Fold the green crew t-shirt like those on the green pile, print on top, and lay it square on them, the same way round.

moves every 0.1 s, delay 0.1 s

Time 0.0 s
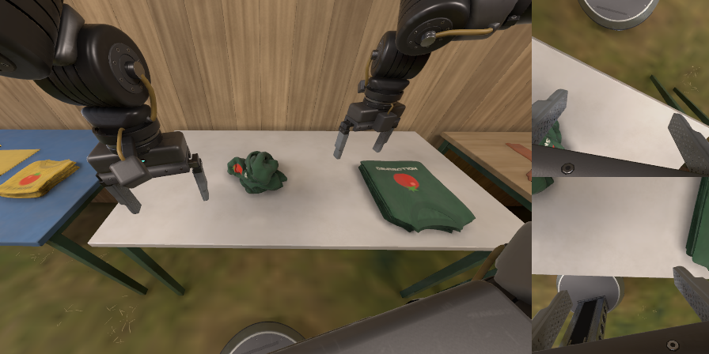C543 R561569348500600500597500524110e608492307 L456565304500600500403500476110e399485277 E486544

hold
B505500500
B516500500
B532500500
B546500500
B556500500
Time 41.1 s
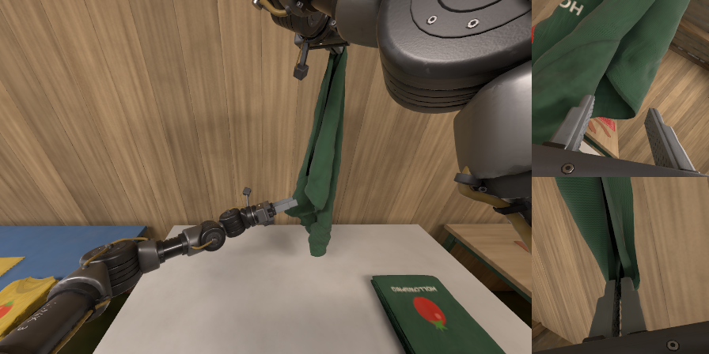C528 R547479391561517577422500562005e535490291 L525587373593469518500449414056e412598317 E500528

L501504496487503485500
L501503496487503485500
L500503497488504486500
L500503497488504485500
L501503498487503485500
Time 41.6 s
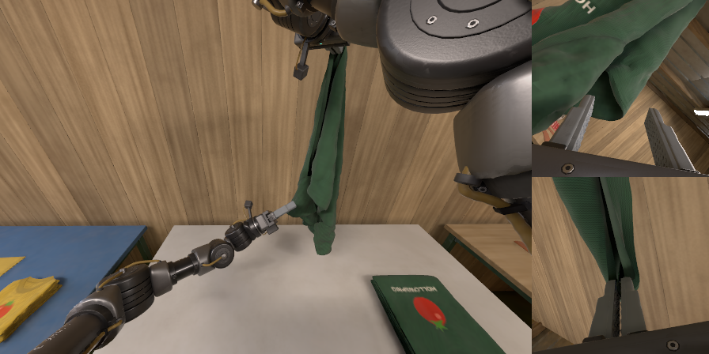C528 R547479391561517577422500562005e535490292 L524589371585451521480434428056e420612310 E500528

L502504498487503485500
L502502498487504486500
L503503499488504485500
L503503499488503485500
L504503499487503485500
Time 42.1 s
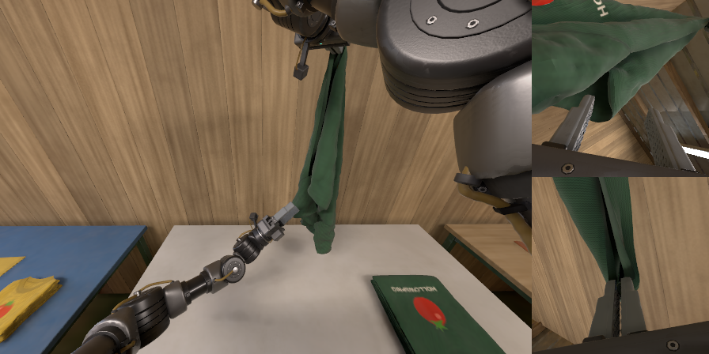C528 R547479391561517577422500562005e535490292 L526590371572436529458428446056e431623302 E500528

L503502500487504486500
L504502501489503488500
L503502501493502491500
L501500500496501495500
L500500500
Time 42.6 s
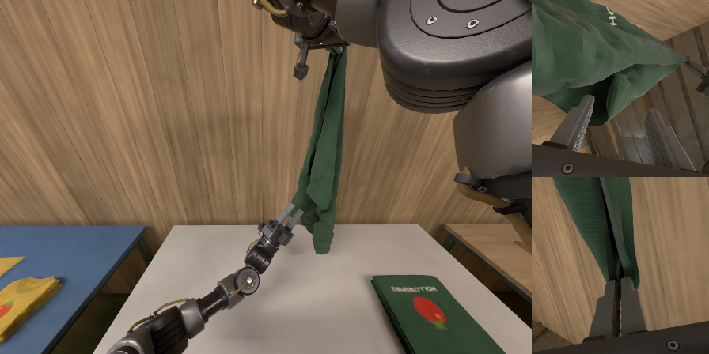C528 R547479391561517577422500562005e535490292 L527592371560429538441429461056e440629296 E500528

hold
hold
hold
hold
hold
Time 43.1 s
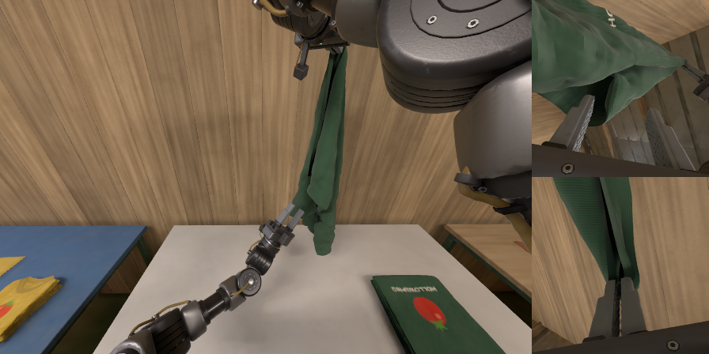C528 R547479391561517577422500562005e535490292 L527592371559429538440429462056e440629296 E500528

L500499499
L500499499
hold
hold
hold
hold
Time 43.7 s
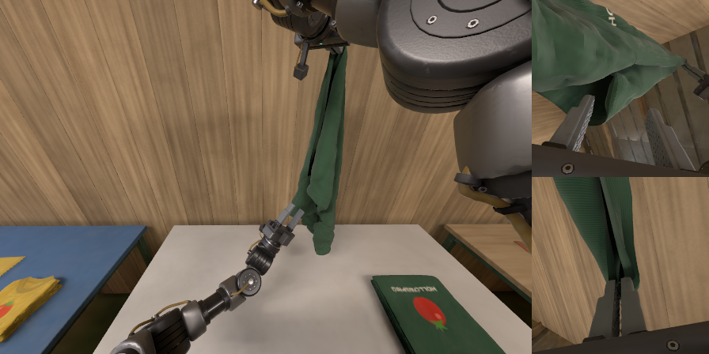C528 R547479391561517577422500562005e535490292 L527591371559429538440429462056e440629296 E500528

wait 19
L504497502
L508493505
L512489508
L515487510
L517485511
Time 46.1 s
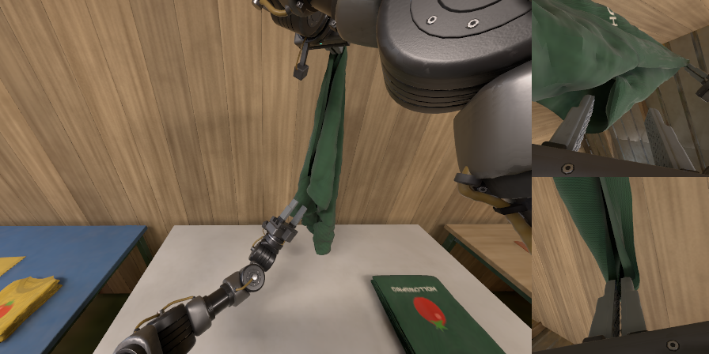C528 R547479391561517577422500562005e535490292 L531588374559429538440430462056e445626299 E500528

L517483510
L516483510
L514482509
L511485507
L508489506
